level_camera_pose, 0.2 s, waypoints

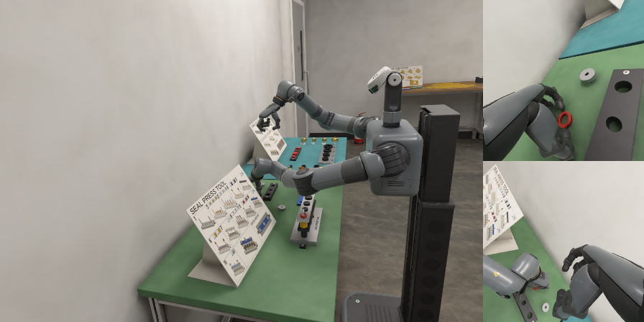R 98 384 1519, 0 100 0, -99 0 -11, 20, tips 17 21 108, 26 72 109, 6 44 74, -13 40 66. L -4 720 1519, 0 100 0, 61 0 -79, 23, tips 17 -19 108, 26 -73 109, 6 -43 75, -13 -40 67. Base. Camera 721, -3 33 94, 100 10 0
R525596630500600500401500489020t500500500i500500500m500500500r500500500 L499680630500600500561500421023t500500500i500500500m500500500r500500500 B500500500

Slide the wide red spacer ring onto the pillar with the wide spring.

R525596630500600500401500489021r500500499 L499681630500600500561500421023
